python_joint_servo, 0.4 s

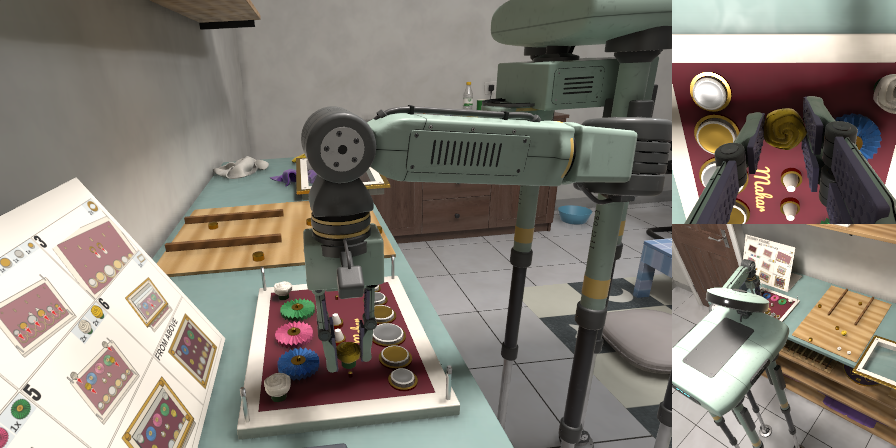R joints -89 100 84 84 -100 -97 94, 622 408 62, 0 -1 -100, 100 -1 0, 28. Torso joints 571. Base. Camera 661 844 383, -7 -93 -35, -99 10 -5
arm.servo_j([-1.548, 1.748, 1.460, 1.466, -1.744, -1.700, 1.644])
arm.gripper.move(0.028)
torso.move(0.571)
base.move(0.000, 0.000, 0.000)

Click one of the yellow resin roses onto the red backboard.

arm.servo_j([-1.550, 1.737, 1.465, 1.478, -1.734, -1.690, 1.637])
arm.gripper.move(0.000)
